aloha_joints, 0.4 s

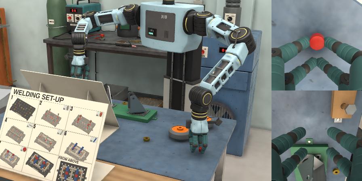R joints 60 73 -75 117 -104 82 24, 403 -299 939, 0 0 -100, -94 -35 0, 30, tips 19 -23 131, 19 23 131, -19 23 131, -19 -23 131. L joints 78 73 -114 83 -89 55 59, 420 472 826, -1 0 -100, 66 75 -1, 16, tips 19 16 130, 19 -16 131, -19 -6 130, -19 6 130. Torso joints 769. Base. Camera 1481 1164 1495, -68 -66 -33, -70 71 1
[1.361, 1.268, -1.985, 1.441, -1.548, 0.963, 1.027, 0.14, 0.019, 0.016, 0.130, 0.019, -0.016, 0.131, -0.019, -0.006, 0.130, -0.019, 0.006, 0.130, 1.048, 1.268, -1.307, 2.047, -1.818, 1.430, 0.419, 0.27, 0.019, -0.023, 0.131, 0.019, 0.023, 0.131, -0.019, 0.023, 0.131, -0.019, -0.023, 0.131, 0.769, 0.000, 0.000, 0.000]

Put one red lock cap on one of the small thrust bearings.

[1.445, 1.275, -1.940, 1.742, -1.605, 1.176, 0.979, 0.01, 0.019, 0.009, 0.128, 0.019, -0.004, 0.126, -0.019, 0.004, 0.125, -0.019, -0.004, 0.125, 1.047, 1.268, -1.308, 2.046, -1.819, 1.429, 0.419, 0.27, 0.019, -0.023, 0.131, 0.019, 0.023, 0.131, -0.019, 0.023, 0.131, -0.019, -0.024, 0.131, 0.769, 0.000, 0.000, 0.000]
